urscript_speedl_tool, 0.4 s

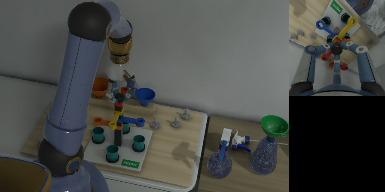R -38 904 1136, 0 100 1, -100 0 10, 23, tips 0 -19 146, 16 10 146, -17 10 146. Base. Camera 1140, 3 62 78, 100 -5 0

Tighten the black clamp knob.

speedl(in_tool([-0.001, -0.002, 0.001, 0.00, 0.00, 1.96]), a=5)
rq_move(241)
set_thumb([0.000, 0.000, 0.000])
set_index([0.000, 0.000, 0.000])
set_middle([0.000, 0.000, 0.000])
set_base([0.000, 0.000, 0.000])
